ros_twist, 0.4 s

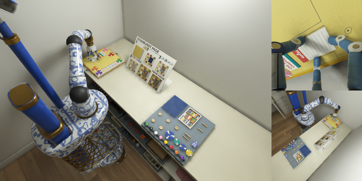R 432 470 33, 1 0 -100, -48 88 0, 57, tips 0 -36 146, 31 17 146, -32 20 146. Base. Camera -74 -631 983, 43 44 -79, 72 -70 0

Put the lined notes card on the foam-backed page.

twist: {linear: {x: 0.000, y: 0.000, z: 0.000}, angular: {x: 0.00, y: 0.00, z: 0.00}}
gripper: {position: 0.073}
thumb: {thumb_x: 0.000, thumb_y: -0.038, thumb_z: 0.003}
index: {index_x: 0.033, index_y: 0.020, index_z: 0.003}
middle: {middle_x: -0.035, middle_y: 0.021, middle_z: 0.004}
cmd_vel: {linear: {x: 0.000, y: 0.000}, angular: {z: 0.000}}
